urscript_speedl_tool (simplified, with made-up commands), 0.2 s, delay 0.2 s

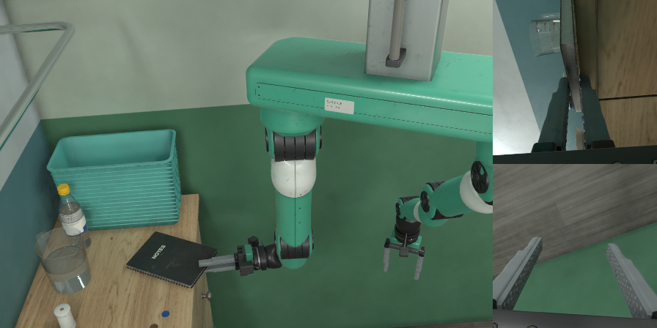R 392 1186 1141, 0 100 0, -91 0 41, 80. L -182 1051 1061, -99 0 -14, 0 100 0, 13. Base. Camera 1858, -3 56 83, 100 6 0

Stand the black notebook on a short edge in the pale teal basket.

right: speedl(in_tool([0.000, 0.000, 0.000, 0.00, 0.00, 0.00]), a=5)
right: rq_move(0)
left: speedl(in_tool([-0.014, -0.128, -0.012, 0.05, -0.29, -0.03]), a=5)
left: rq_move(255)
set_base([0.000, 0.000, 0.00])
